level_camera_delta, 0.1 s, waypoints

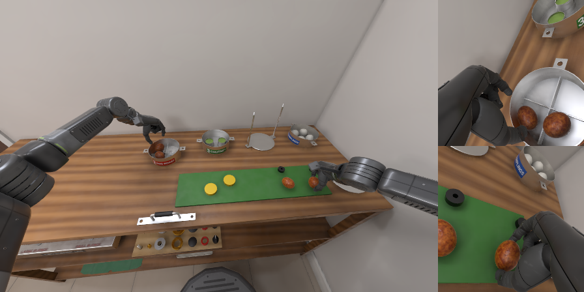R 387 502 331, 0 100 0, 29 0 96, 29, tips 15 15 124, 15 75 125, 7 44 68, -10 40 61, -21 40 55. L -291 443 534, 0 100 0, -57 0 -82, 35, tips 15 -12 124, 15 -81 125, 6 -43 74, -10 -40 66, -21 -39 60. Base. Head -6 39. Camera 540, 0 68 73, 100 -1 0

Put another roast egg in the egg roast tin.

R498487501500498500486t501506499i501494499m500500500r500500500l500501499 L500500500500500500501t500500500i500500500m500500499r500500500l499500499 B500500499 E495500
